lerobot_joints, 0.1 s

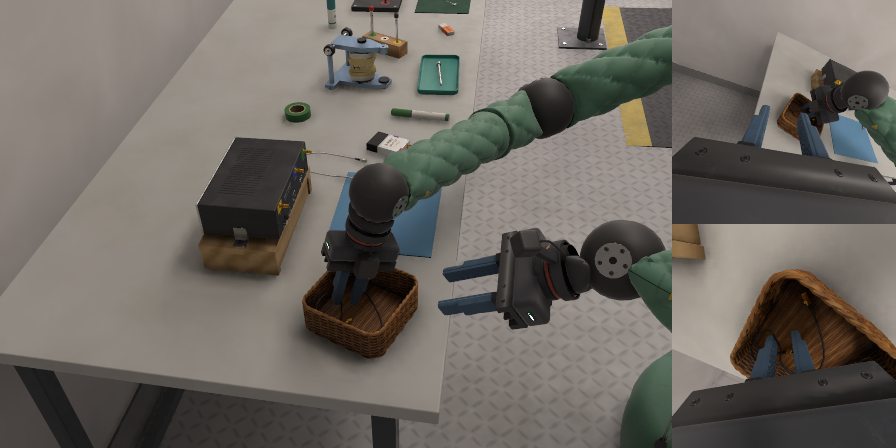R joints 68 -9 -62 59 -136 90 126, 913 310 885, 27 11 -96, -89 -36 -29, 22. L joints 37 84 -34 124 51 -42 -126, 747 472 1076, 87 -18 -47, -10 -98 19, 40. Torso joints 627. Camera 768 1096 1710, 15 -75 -64, -99 -13 -7
{"right_j1.pos": 68.1, "right_j2.pos": -9.4, "right_j3.pos": -61.5, "right_j4.pos": 59.4, "right_j5.pos": -136.4, "right_j6.pos": 89.5, "right_j7.pos": 125.5, "right_grip.pos": 20, "left_j1.pos": 37.1, "left_j2.pos": 83.8, "left_j3.pos": -33.7, "left_j4.pos": 124.5, "left_j5.pos": 51.4, "left_j6.pos": -42.0, "left_j7.pos": -126.3, "left_grip.pos": 36, "t1.pos": 627.1}

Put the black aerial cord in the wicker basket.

{"right_j1.pos": 68.2, "right_j2.pos": -9.2, "right_j3.pos": -61.4, "right_j4.pos": 60.0, "right_j5.pos": -136.2, "right_j6.pos": 90.0, "right_j7.pos": 125.7, "right_grip.pos": 20, "left_j1.pos": 37.0, "left_j2.pos": 83.9, "left_j3.pos": -33.7, "left_j4.pos": 124.5, "left_j5.pos": 51.3, "left_j6.pos": -41.9, "left_j7.pos": -126.2, "left_grip.pos": 36, "t1.pos": 627.2}
